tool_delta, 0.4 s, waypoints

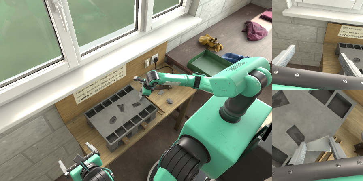R 63 994 808, -29 95 13, 5 -12 99, 57. L -226 748 291, -62 43 65, 74 7 67, 110. Base. Camera 1155, 2 76 65, 100 -3 0

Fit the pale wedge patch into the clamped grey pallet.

R578416521523488469497 L500500500 B500500500
